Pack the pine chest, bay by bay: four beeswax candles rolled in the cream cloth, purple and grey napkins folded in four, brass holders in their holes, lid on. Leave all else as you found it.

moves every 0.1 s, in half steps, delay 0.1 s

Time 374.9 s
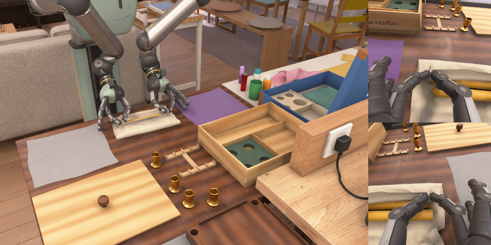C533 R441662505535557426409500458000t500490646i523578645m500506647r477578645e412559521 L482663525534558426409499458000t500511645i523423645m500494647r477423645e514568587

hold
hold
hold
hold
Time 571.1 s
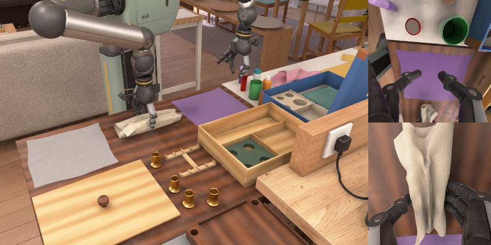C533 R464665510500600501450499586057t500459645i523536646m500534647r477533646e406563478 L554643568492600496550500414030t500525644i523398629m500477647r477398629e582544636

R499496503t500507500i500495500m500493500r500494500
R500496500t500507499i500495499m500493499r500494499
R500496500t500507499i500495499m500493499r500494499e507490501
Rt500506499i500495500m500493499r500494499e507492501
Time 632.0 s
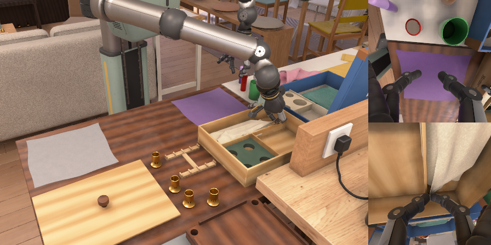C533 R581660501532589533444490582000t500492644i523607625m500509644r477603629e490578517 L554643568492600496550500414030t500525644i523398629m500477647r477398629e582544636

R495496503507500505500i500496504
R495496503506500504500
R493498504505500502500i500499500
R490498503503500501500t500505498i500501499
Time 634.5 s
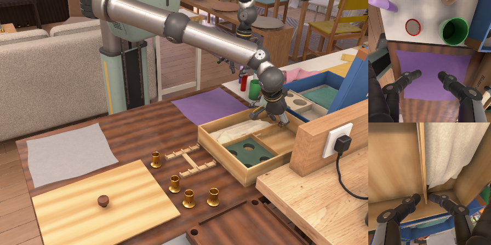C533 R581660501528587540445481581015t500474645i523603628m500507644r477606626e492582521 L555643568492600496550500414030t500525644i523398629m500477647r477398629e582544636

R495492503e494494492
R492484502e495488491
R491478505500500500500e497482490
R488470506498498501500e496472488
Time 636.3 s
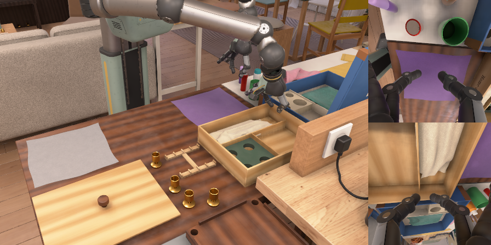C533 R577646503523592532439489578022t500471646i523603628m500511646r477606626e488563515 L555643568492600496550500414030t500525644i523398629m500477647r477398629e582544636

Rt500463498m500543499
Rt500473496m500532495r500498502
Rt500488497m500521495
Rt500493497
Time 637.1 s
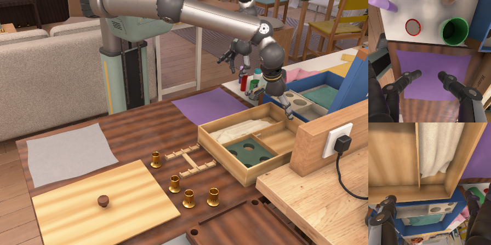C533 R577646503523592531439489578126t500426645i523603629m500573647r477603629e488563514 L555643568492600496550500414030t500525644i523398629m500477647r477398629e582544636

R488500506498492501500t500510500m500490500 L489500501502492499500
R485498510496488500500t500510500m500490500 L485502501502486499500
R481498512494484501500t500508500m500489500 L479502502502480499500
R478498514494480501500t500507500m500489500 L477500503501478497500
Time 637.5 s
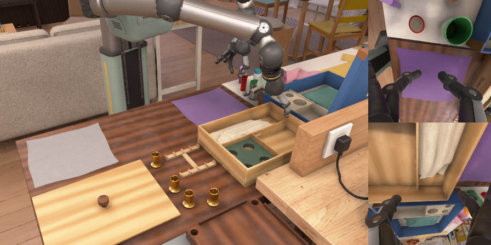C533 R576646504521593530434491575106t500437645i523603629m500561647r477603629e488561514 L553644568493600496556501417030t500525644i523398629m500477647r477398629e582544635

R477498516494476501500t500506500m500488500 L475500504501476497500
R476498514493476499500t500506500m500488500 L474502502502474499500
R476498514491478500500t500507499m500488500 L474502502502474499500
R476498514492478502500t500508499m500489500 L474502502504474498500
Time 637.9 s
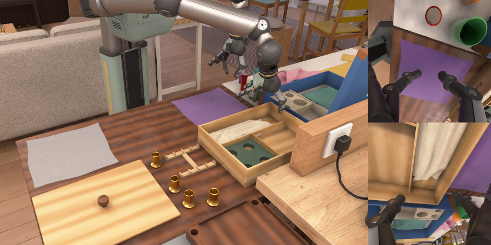C533 R572646507516594529423494563086t500444646i523603629m500547647r477603629e486557513 L548644569495600496570501429030t500525644i523398629m500477647r477398629e582545633

R474498515494476501500t500509500m500489500 L477502503504474498500
R476498514494476501500t500509500m500488500 L477502503502476499500
R476498514492476502500t500509500m500488500 L474502502502476499500e495498480
R477498516492476502500t500509500m500489500 L474504502502474499500
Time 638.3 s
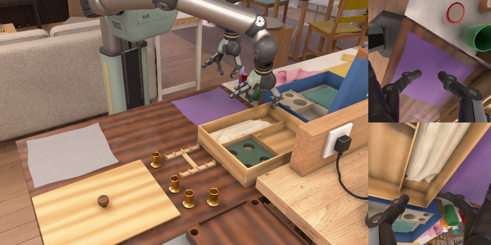C533 R567646510511596526413497549064t500452645i523603629m500534647r477603629e485552513 L544645569497600497583501444030t500525644i523398629m500477647r477398629e581545630

R475498517491476500500t500509500m500495500 L474502502502474499500
R477498516491476500500t500510500m500496500e498492501 L475502504502474499500
R477498516494476501500t500511500e501498502 L475502504504474498500
R479500515494478501500t500512500m500498500e501500502 L476504501504474498500
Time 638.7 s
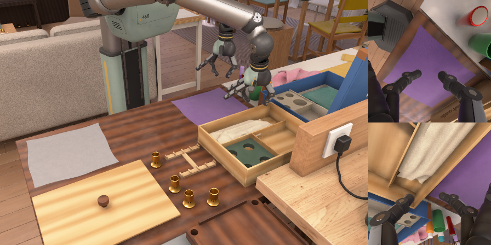C533 R563646513507597521406499534047t500461645i523603629m500525647r477603629e484548513 L539646569498600497591501459030t500525644i523398629m500477647r477398629e580545625

R478500514492478502500t500502499m500496499e503496505 L476504501502474499500
R478500514492478502500t500505498i500498502m500490497r500498502 L477504503502476499500
R478502514491476500500t500503500i500499500m500499500r500499500 L479504504501476497500
R476506514493476499500t500504500m500502501 L477504503501474497500
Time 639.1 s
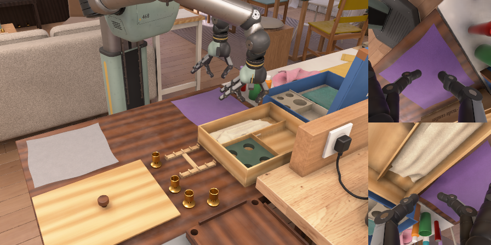C533 R558646516502599516401500515033t500470645i523603629m500521646r477603629e484546513 L534647570499600499598501480030t500525644i523398629m500477647r477398629e579546620

R474506515496476500500t500504501i500501499r500501499e495500496 L474506502502474499500
R474508515496476500500t500502499i500502498m500498499e496506493 L473508500503476501500
R475512513495476498500t500502500i500504496m500502500 L473510500500476500500
R476512514495476498500r500504496 L473512500500474500500
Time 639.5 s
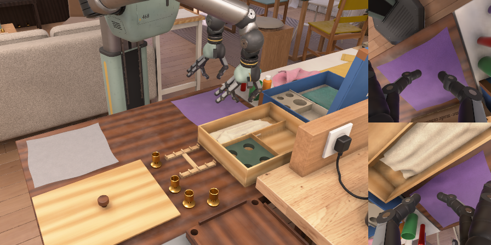C533 R553648519500599512400500497030t500474645i523599632m500521647r477599632e482545512 L529649570500600501600500499030t500525644i523398629m500477647r477398629e577547616

R475512513495476498500r500503497 L472512503500474500500
R476512514495476498500 L474512502500474500500
R475512513495476498500r500502498 L474512502500474500500
R475512513495476498500e497506495 L476512501500474500500e495508480
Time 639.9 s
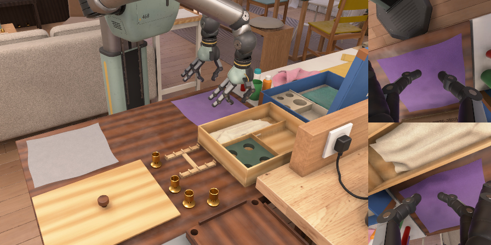C533 R549651521500600508402501480030t500475645i523599633m500523646r477600631e481543512 L524651570500600500599500517030t500525644i523398629m500477647r477398629e576550611

R477512512496476500500i500504496e498512492 L476512501500476500500e493508481
R476514514496478500500 L476512501500476500500e493512481
R478514514495478498500 L477512503500476500500e493514481
R481510512495482498500 L479510502500478500500
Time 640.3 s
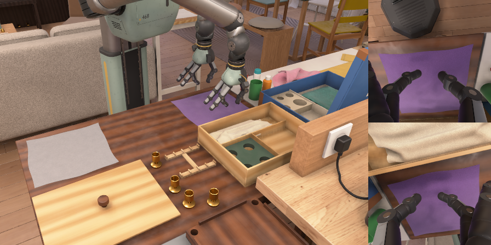C533 R544654524499600504408501461030t500475645i523598633m500523647r477599632e480543510 L519655570500600501593499538030t500525644i523398629m500477647r477398629e574552606

R484506508496486500500i500504496 L483508502500484500500
R489504505497490499500 L489506501498490501500
R495502503 L494502501498494501500
R496500502500498500500
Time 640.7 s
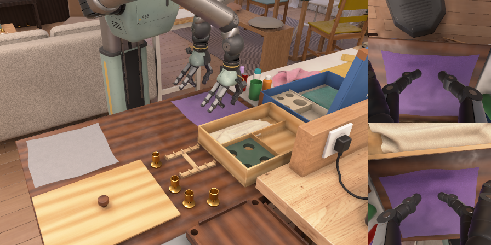C533 R541656526500600500413500451030t500475645i523598633m500523647r477599632e479542510 L515657570500600500587500549030t500525644i523398629m500477647r477398629e573554603

Ri500504496
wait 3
Ri500504496
R503498501
hold
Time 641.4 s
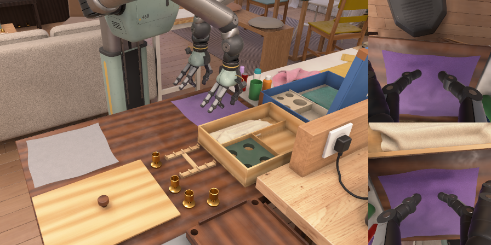C533 R541657526500600500414500450030t500475645i523598633m500523647r477599632e479542510 L515657570500600500587500550030t500525644i523398629m500477647r477398629e573554603

hold
Ri500504496
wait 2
R498500501 L498502501
R499504498 L500504500
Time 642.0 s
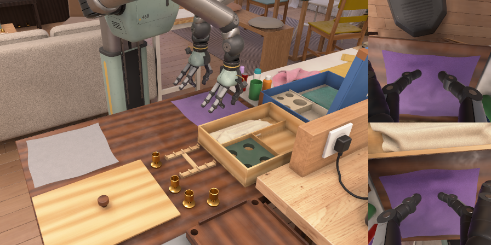C533 R541657526500600500413500450030t500475645i523597634m500523647r477599632e480542511 L515657570500600500587500550030t500525644i523398629m500477647r477398629e573554603

R500512496i500504496 L501512497
R502520495e506526495 L501522497
R504530491e508542489 L503530496
R505534488e510542493 L505532493
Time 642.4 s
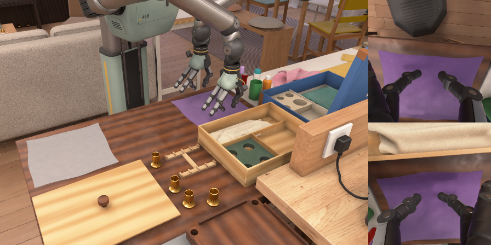C533 R542660525500600500414500450030t500475645i523597634m500523647r477599632e480545510 L516661570500600500587500550030t500525644i523398629m500477647r477398629e573557602

R502530490i500504497 L504530495
R500522496 L501522497
R500516500 L498516501
R498514501i500504496e503522496 L498514501
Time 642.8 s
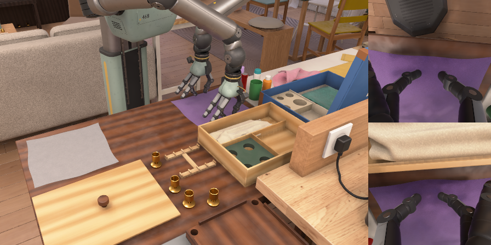C533 R543667523500600500413500450030t500475645i523599633m500523647r477599632e482551509 L517667569500600500587500550030t500525644i523398629m500477647r477398629e573561601

R498510501e501526493 L498512501
R500508500i500504497e502524495 L498510501
R497508499 L498506501
R498506501 L498504501
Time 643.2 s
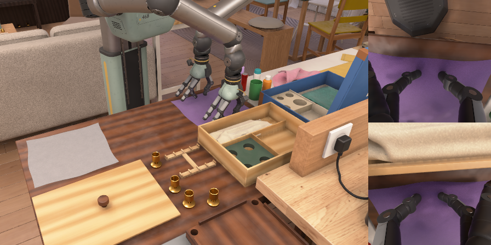C533 R543669523500600500414500450030t500475645i523600631m500523647r477599632e482555508 L517670569500600500587500550030t500525644i523398629m500477647r477398629e573564601

L498502501
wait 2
Rt500502500m500497500 L498502501t500498500m500503500
Rt500504500m500496500 Lt500496500m500505500
Rm500496500 L498502501
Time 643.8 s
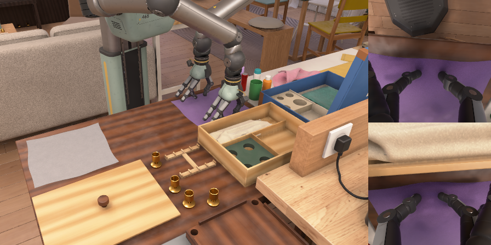C533 R543670523500600500413500450030t500475645i523603629m500523646r477599632e482556508 L517670569500600500587500550030t500525644i523398629m500477646r477398629e573564601

Rt500504500m500496500 Lm500504500
Rt500504500m500496500 Lt500496500m500504500
Rt500504500m500496500 Lm500504501
R496502500t500504500m500496500 Lt500496501m500504501
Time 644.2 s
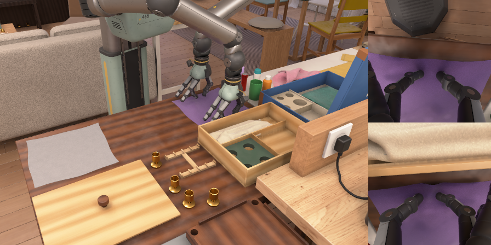C533 R543670523500600500413500450021t500479644i523603629m500518646r477599632e482556508 L517670569500600500587500550021t500521644i523398629m500482646r477398629e573564601

Rt500504500m500496500 Lm500504501
Rt500504501m500496501 Lt500496500m500505500
Rm500496501 Lt500495500m500505500
Rt500504500m500496500 Lt500495500m500505500
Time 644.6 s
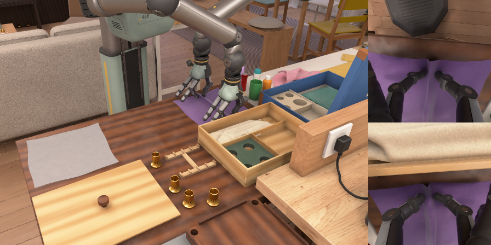C533 R543670523500600500414500450013t500483644i523603629m500514646r477599632e482556508 L517670569500600500587500550013t500518645i523398629m500487647r477398629e573564601

Rt500505500m500495500 Lt500495500m500505500
Rt500505500m500495500 Lt500496500m500505500
Rt500505500m500495500 Lt500496500m500505500
Rt500504500m500495500 Lt500496500m500505500
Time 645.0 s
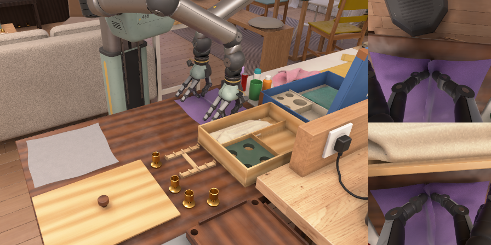C533 R543670523500600500414500450005t500487645i523603629m500510647r477599632e482556508 L517670569500600500587500550003t500513645i523398629m500492646r477398629e573564601

Rt500505500m500495500 Lt500496500m500505500
Rt500503500m500494500 Lt500495500m500503500
Rt500504498i500499501m500494497 Lt500497499m500505498
Rt500510495i500495504m500486493r500501499 Lt500491496i500502502m500513494r500502502
Rt500515493i500494505m500479489r500497502 Lt500486494i500505504m500520490r500505505
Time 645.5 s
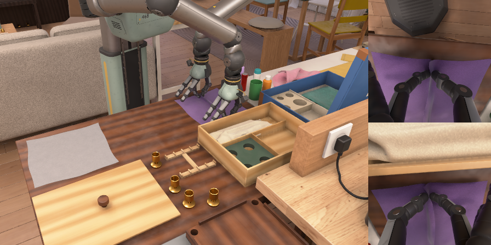C533 R543669523500600500413500450000t500489646i523603629m500507647r477599632e482556508 L517670569500600500587500550000t500512646i523398629m500495647r477398629e573564601

R496502502t500515493i500494505m500478489r500494505 L498502501t500485493i500508506m500522488r500508506
R496496502i500494505r500494505 L498496501i500507505r500507506
R497488499i500494505r500496503 L498488501i500506505r500506505
R497478499i500493505r500497502 L498478501i500507504r500507505
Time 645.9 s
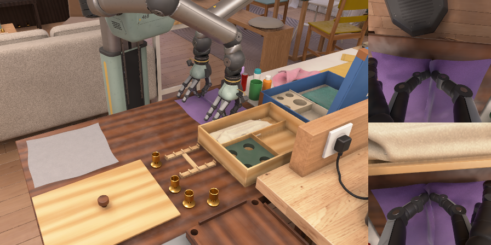C533 R543669523500600500414500450000t500489645i523596635m500507647r477592638e482556508 L517669569500600500587500550000t500512646i523406636m500495647r477405635e573564601

R496470502i500493504r500497502 L496470502i500507504
R496466502i500493504 L496466502i500507504
R498464501i500493504r500498501 L498464501i500507504r500504502
R500462500i500493504 L498464501i500507504r500504502e499470507
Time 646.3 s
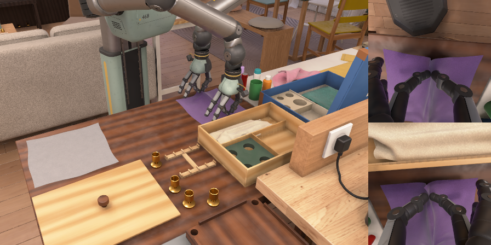C533 R543663523500600500413500450000t500489645i523587640m500507647r477589640e480552507 L517663569500600500587500550000t500512646i523413640m500495647r477412640e573560602

R498462501i500493504r500498501 L498464501i500507504r500505503
R498464501i500494503r500497502 L498464501i500506503r500505503
R498464501r500496502 L498462501
R498464501 L498462501r500502501
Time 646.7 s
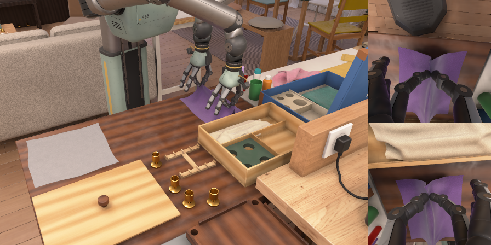C533 R543655523500600500413500450000t500489645i523580644m500507647r477587641e479547507 L517655569500600500587500550000t500512646i523421645m500495647r477417643e573554604

R498462501i500498501r500498501 L498464501
R497464499r500497501 L497464504502500499500e493458508
R497464499 L498462501r500501500e487444509
R498464501r500497501 L497462499e490456512
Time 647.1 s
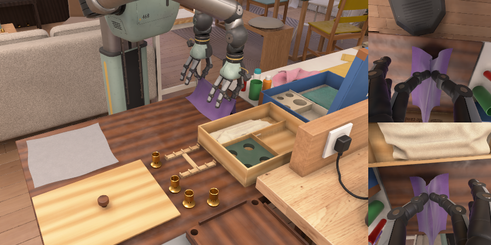C533 R543647522500600500413500450000t500489645i523578645m500507647r477582643e477542507 L517647569500600500587500550000t500512646i523422645m500495647r477418644e572547606

R498462501r500497501 L496464502r500501500e496470513
R498464501r500497501 L498466501r500502501
R498470501 L498470501r500503501
R500476500 L498476501
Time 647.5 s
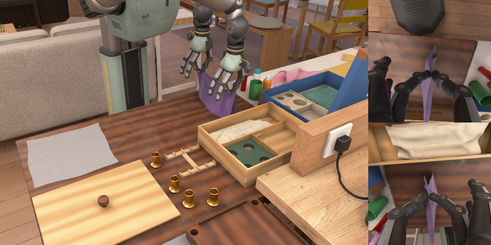C533 R543639522500600500413500450000t500489645i523578645m500507647r477578645e475538508 L517640569500600500587500550000t500512645i523422645m500495647r477420644e570538608

R498484501 L498482501
R498490501 L498490501
R498494501 L498496501
hold
